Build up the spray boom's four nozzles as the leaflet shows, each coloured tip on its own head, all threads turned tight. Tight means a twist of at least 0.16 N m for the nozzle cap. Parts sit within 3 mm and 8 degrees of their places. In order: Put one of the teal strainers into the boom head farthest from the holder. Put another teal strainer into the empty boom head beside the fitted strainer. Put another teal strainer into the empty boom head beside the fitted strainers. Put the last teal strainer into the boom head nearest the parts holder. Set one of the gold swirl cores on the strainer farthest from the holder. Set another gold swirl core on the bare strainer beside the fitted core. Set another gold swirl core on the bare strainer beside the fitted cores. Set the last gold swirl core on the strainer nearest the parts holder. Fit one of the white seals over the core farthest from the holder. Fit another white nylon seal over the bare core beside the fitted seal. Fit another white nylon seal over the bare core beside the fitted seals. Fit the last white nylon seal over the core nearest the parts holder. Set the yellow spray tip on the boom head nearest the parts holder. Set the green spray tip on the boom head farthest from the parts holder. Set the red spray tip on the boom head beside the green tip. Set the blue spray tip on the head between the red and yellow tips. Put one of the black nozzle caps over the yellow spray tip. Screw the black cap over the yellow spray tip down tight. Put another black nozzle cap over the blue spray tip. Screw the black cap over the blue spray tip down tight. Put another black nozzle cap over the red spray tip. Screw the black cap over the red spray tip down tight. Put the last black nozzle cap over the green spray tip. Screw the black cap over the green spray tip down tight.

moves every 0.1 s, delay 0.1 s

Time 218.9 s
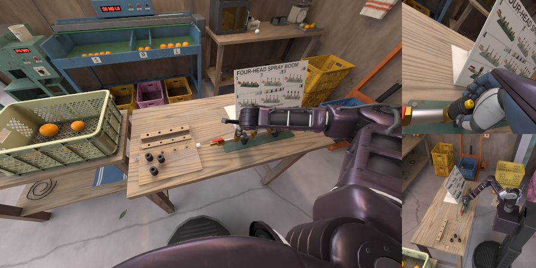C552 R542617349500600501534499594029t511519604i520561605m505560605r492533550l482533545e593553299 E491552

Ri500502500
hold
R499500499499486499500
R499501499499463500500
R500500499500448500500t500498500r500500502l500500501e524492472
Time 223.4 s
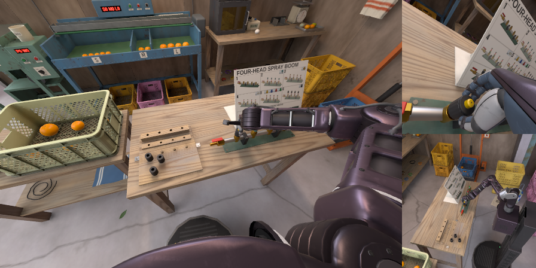C552 R542616349501600500527499596030t508518604i520562606m505559605r492535548l482535543e594552298 E491552

R498478499499497500500t504495501i500503500r500499504l500499503e504487495
R496472498499495500500t503499501m500502501l501499504
R488477494500490500500m501499500r500500502l501499503
R477487490500485500500t501501500l500499503
R470495487500482500500m500499500r500500502
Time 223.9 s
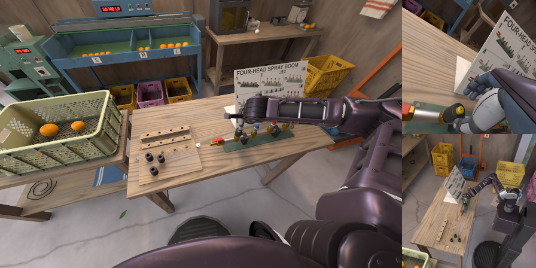C552 R539606348500600500516500599039t512513605i520565606m505565605r492534552l482533548e595548296 E491552

R467501487500480500500r500500502
R467505486500480500500
R468507487500481500500r500500502l501500501e490500510
R468507487500481500500e491500510
R468507487500480500500e490502510
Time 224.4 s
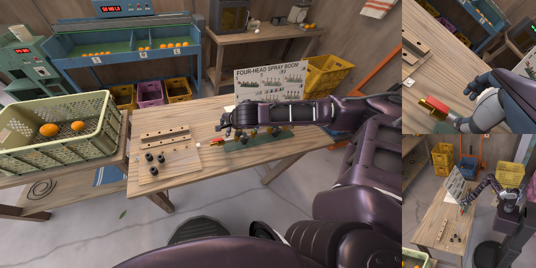C552 R522608341501600500481500598038t512514605i520565606m505565605r492533555l482533550e591547301 E491552

R468506486500480501500e488503510
R468507486499481501500e488500511
R468507486500481500500
R468507487500481500500
R468507486500480500500
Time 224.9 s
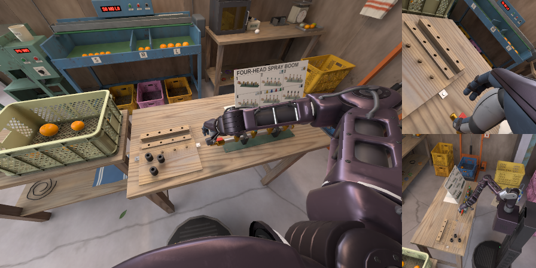C552 R506611334501600500448500585038t512514605i520565606m505565605r492534556l482533550e584548307 E491552

R468506487500481500500
R468506487500481500500
R468507487500481501500
R468507486500480501500e477499512
R468507486500480500500
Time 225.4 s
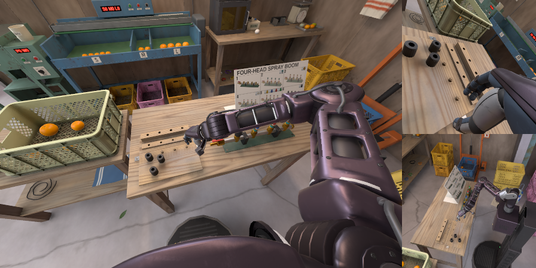C552 R490615327500600500422500562038t512514605i520565606m505565605r492534556l482533550e573550314 E491552

R468506486500481500500
R468507486500481500500
R468507487500481500500
R468506487500481500500
R468506486500480500500
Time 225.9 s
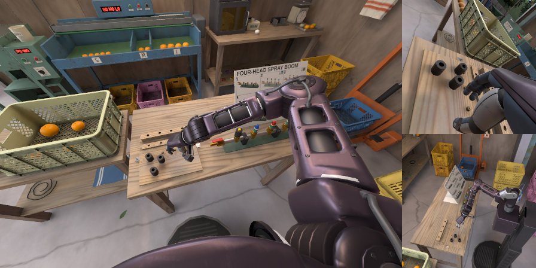C552 R471620320501600500404500527038t512514605i520565606m505565605r492534556l482533550e555550320 E491552

R469506486500480500500e464489506
R468506487500481501500e461488504
R468507487500481501500e461492502
R468509487500481500500e463503500
R470510487500481500500e472519501
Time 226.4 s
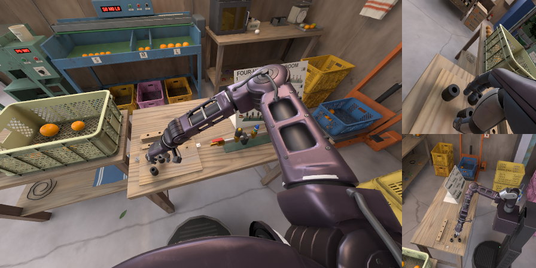C552 R455623313500600500400500492038t512514605i520565606m505565605r492534556l482533550e535545322 E491552

R476510489500484500500e481524500
R484510492500488500500
R492508495500492500500
hold
hold
